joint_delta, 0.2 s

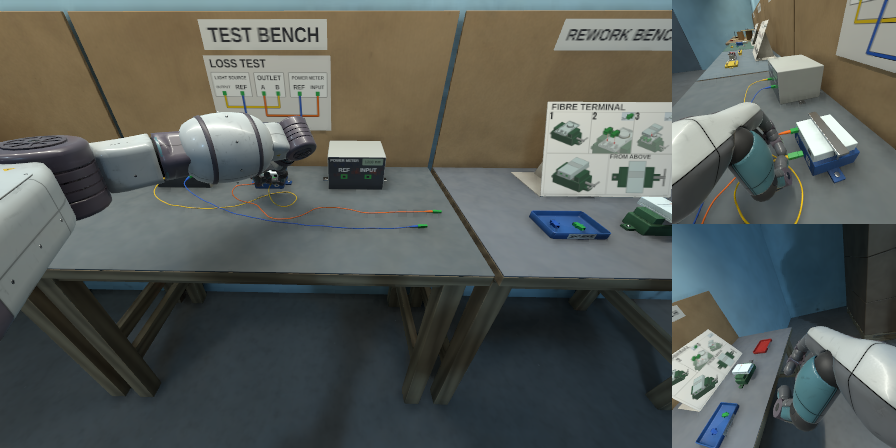R joints 148 78 -98 125 -133 75 -47, 759 -402 284, 70 33 -64, 43 -91 0, 9, tips 24 37 133, 26 79 135, 9 54 92. L joints 121 59 -89 84 -134 101 -32, 842 616 44, 41 21 -89, 46 -89 0, 0, tips 24 -47 133, 28 -68 136, 9 -56 80. Torso joints 281. Base. Camera 254 43 446, 71 40 -58, 49 -87 0

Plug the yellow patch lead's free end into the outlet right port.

R500500500500500500500501t500500500i500500500m500500500 Lt500497499i501504498m500500501 B500500500
